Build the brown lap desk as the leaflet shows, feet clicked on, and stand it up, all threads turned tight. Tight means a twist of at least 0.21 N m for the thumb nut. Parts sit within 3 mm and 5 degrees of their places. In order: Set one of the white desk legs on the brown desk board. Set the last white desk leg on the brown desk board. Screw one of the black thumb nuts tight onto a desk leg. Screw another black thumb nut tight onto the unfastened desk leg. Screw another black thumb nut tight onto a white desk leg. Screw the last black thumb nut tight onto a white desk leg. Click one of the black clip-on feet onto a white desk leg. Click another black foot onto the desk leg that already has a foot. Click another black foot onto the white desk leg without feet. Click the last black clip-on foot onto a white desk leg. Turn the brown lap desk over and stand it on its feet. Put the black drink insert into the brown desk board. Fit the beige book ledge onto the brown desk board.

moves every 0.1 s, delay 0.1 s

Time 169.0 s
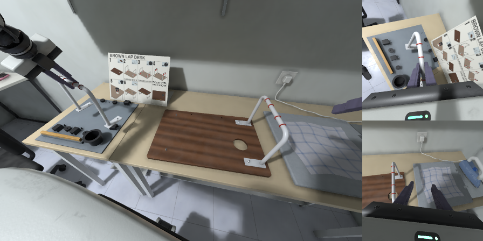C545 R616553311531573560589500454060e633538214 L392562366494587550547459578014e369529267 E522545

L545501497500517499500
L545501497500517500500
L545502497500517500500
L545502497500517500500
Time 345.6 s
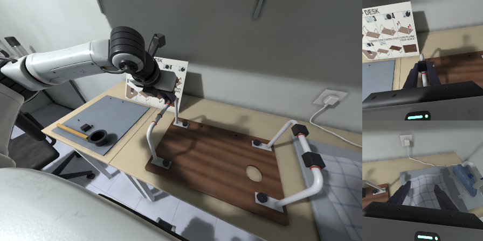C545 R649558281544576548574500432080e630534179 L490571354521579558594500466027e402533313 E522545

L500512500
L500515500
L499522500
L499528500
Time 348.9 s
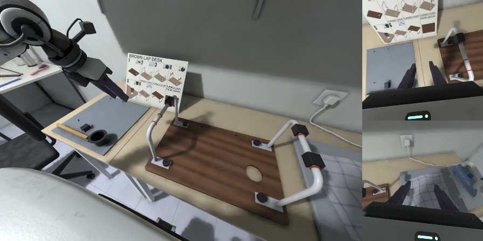C545 R649558281544576548574500432080e630534179 L438569349518591538591500458045e372535276 E522545

L451529503491503505500
L451529504493502504500e494503486
L451529505495502503500e494504485
L452528507e495502485
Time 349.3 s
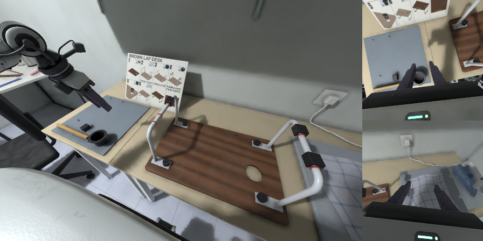C545 R649557281544576548574500432080e630534179 L416582350514596526589500454045e370536269 E522545

L452528508e495501486
L452529508
L453529509
L453529510
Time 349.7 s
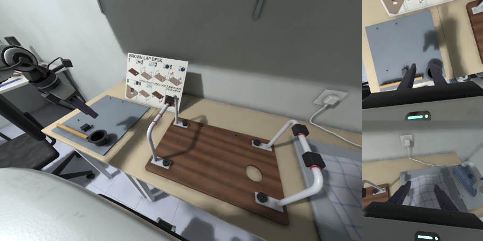C545 R649557281544576548574500432080e630534179 L397594353513596524588499453045e369536265 E522545

L454527510
L461523508
L471517506
L484509503
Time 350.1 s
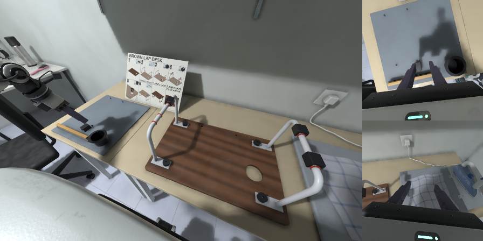C545 R649557281544576548574500432080e630534179 L378605357514596524588499453045e369536266 E522545

L495503501
hold
hold
hold
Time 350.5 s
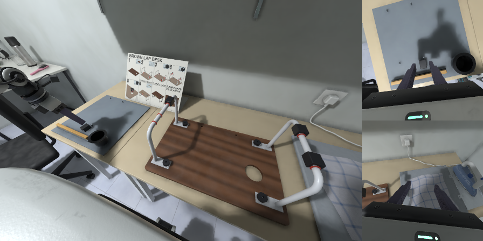C545 R649557281544576548574500432080e630534179 L374608358513596525588500453045e369536267 E522545

hold
hold
L501510501
L502520502499499500500
L501522503
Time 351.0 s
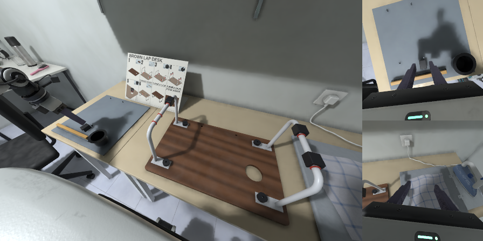C545 R649557281544576548574500432080e630534179 L374611358513596525588500453045e369536268 E522545

L501519502500499500500
L501517501
L500515501
L500509501
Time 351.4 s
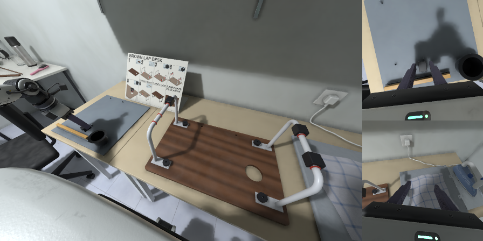C545 R649557281544576548574500432080e630534179 L374619359513596524589500454045e370536270 E522545

L500503500
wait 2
L500500500500500500460
L500500500500500500460
L500500500500500500460
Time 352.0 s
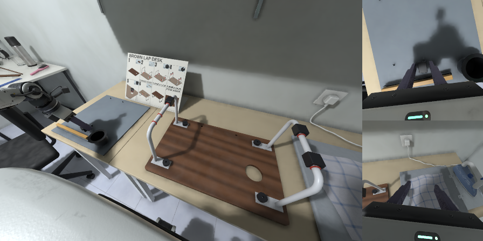C545 R649557281544576548574500432080e630534179 L374621359513596524589500454045e370536270 E522545

hold
L500500500500500500460
L500500500500500500490
L500492500500500500490
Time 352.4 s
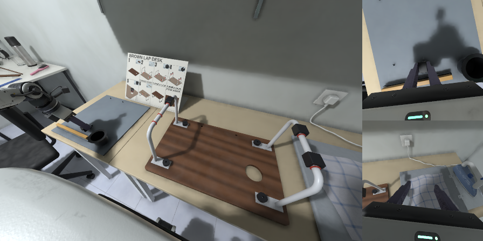C545 R649557281544576548574500432080e630534179 L374621359513596524589500454027e370536270 E522545

L500478499500500500490
L500470498e497501492
L499470498e497502493
L499478499e499501496
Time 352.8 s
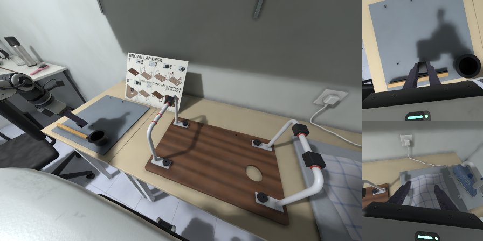C545 R649557281544576548574500432080e630533179 L374611359513596525589500454027e369536268 E522545

L500490500
L500498500
hold
hold
hold
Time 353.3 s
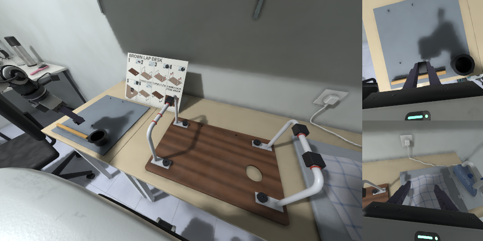C545 R649557281544576548574500432080e630534179 L374607358513596524589500454027e369536267 E522545

hold
L515494496
L531487492500499500500
L541482488
L547480487500498500500
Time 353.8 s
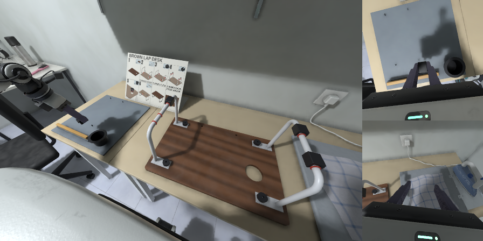C545 R649557281544576548574500432080e630534179 L383603356512596525589500455027e369536265 E522545

L549479486
L549479486499499499500e499502502
L550479486499499499500e502504508
L550479486500498499500
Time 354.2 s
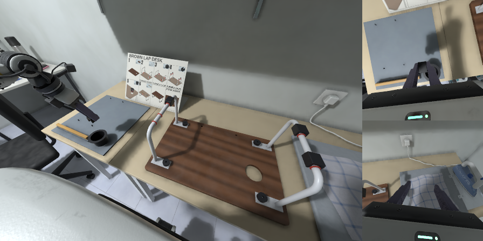C545 R649557281544576548574500432080e630534179 L408593349511596525591501458027e369536264 E522545

L550479486
L550479487499499499500
L550479487499499499500
L550479486500498500500
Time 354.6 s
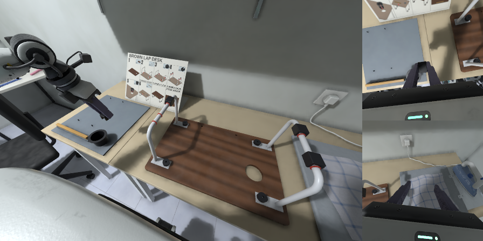C545 R649557281544576548574500432080e630533179 L430583343511596525592500460027e371535274 E522545

L549479486500498500500
L549479487
L550479487499499499500e525491540
L550480486499498499500
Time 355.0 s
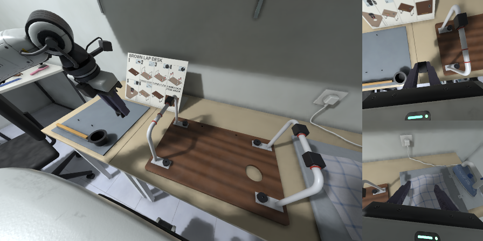C545 R649557281544576548574500432080e630534179 L449575338510596526592501462027e377535286 E522545

L549479486500498500500
L549480486500498500500
L547484487
L541490488500499499500e536485525
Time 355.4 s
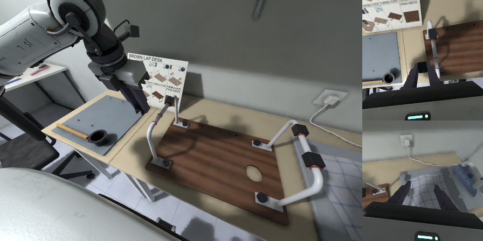C545 R649558281544576548574500432080e630534179 L473565331509596526594501465027e397527308 E522545

L527504493500499499500
L513515497
L504513499
hold
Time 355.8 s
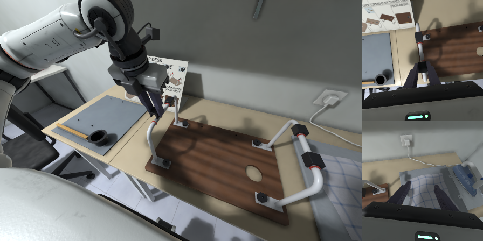C545 R649558281544576548574500432080e630534179 L481569329509596526594500466027e403527312 E522545

L500501500
hold
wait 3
L500502500
L499504499
